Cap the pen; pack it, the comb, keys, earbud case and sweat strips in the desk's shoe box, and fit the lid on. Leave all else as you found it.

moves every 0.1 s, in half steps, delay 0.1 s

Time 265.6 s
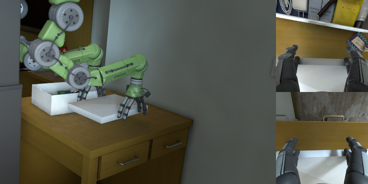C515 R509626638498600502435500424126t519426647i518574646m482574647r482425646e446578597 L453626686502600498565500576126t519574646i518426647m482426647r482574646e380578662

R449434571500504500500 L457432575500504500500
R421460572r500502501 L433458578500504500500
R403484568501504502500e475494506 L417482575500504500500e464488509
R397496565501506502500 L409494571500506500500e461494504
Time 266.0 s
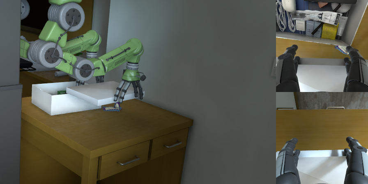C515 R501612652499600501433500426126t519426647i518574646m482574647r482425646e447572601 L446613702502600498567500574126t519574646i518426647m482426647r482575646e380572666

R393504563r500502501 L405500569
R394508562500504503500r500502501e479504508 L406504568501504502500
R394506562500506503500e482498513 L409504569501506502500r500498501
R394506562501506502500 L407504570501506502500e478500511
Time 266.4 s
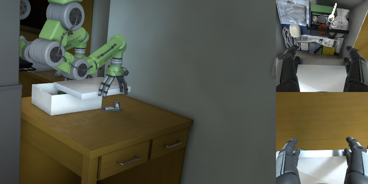C515 R480612666499600502430500428126t519426647i518574646m482574647r482426646e441572603 L427612717502600498570500572126t519574646i518426647m482426647r482574646e372572667

R395506564501504502500e485504524 L407502570
R395504564501504502500e486500531 L406502568503504500500e490498510
R396502561501504502500 L408502567503506500500
R401502557501504502500 L413502563500504500500
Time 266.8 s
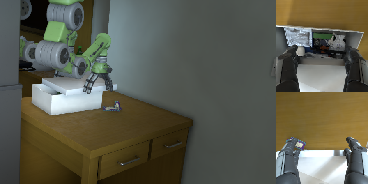C515 R459613679499600501428500431126t519426647i518574646m482574647r482426647e438572607 L408613733502600498572500569126t519574646i518426647m482426647r482574647e368572670

R419504549501504502500 L429502551500504500500
R439502536 L448500537
R466500518 L470500517
Rr500502501 L490498503
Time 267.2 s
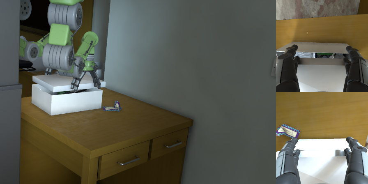C515 R442614690499600501426500433126t519426647i518574646m482574647r482426647e435573615 L393614745502600497574500567126t519574646i518426647m482426647r482574647e366572676

R497498500501500502500
hold
R500500500 Lm500502501
R500504500 L503498498501500502500
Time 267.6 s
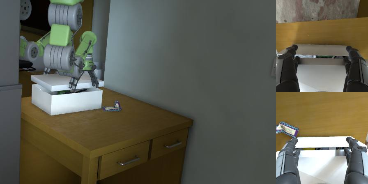C515 R441614690498600502425500433126t519426647i518574646m482574647r482426647e435574616 L391614745502600498574500567126t519574646i518426647m482426647r482574647e366572677

R508516501500500507500 L512502499500500507500r500500499
R517530502501500512500 L519508498501500512500
R516532501502500509500 L518514497
R507526500501500504500 L509516496501500504500
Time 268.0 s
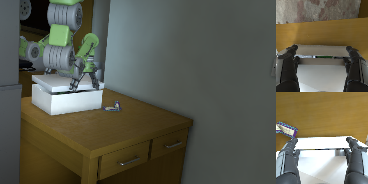C515 R442617691494600502425497433126t519426647i518574646m482574647r482426647e436575616 L393615746497600498575503567126t519574646i518426647m482426647r482573646e368573678

R497512500 L499510496
R490502500r500503500 L492502496r500500501
R487498500 L489498496r500500501
R489500498 L491500494
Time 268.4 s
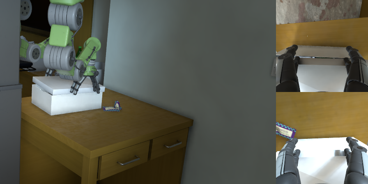C515 R443621691492600502425496433126t519426647i518574646m482574647r482426647e436577615 L393617746495600498575505566126t519574646i518426647m482426647r482574646e368574678

R493502500 L495506496500500497500
R496502501500498497500r500502501 L498510497499500496500m500501500
R496502501499498496500 L498512497498498494500
R496504501498500494500 L498512497498498494500
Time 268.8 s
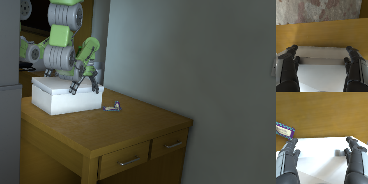C515 R441621691493600502425496433126t519426647i518574646m482574647r482426646e436578615 L392619746497600498575504566126t519574646i518426647m482427647r482574647e367575677

R496504501498500494500m500499501 L498514497499500496500
R497506500499498496500 L498514497499500496500
R497514500500498497500m500498501r500502501 L500516497m500499500
R500522500500500497500 L503520498m500499499
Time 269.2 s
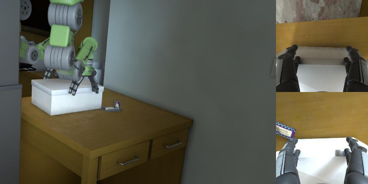C515 R441621691497600501425498433126t519426647i518574646m482574647r482426646e435578616 L392622746500600497575502566126t519574646i518426647m482427647r482574647e367576677

R500526500 L503524498
R500526500r500501501 L502524496
L502514496
R500506500r500501501
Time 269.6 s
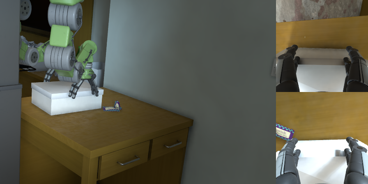C515 R441626691497600501425499434126t519426647i518574646m482575647r482427647e435580615 L392627746501600497575502566126t519574646i518426647m482426646r482574647e366579677

hold
R500502500 Lm500500501r500500499
hold
R502502499t500503500i500497500m500496500r500503500 L500500497
R512502489t500508500i500491500m500491500r500508500 L491500504
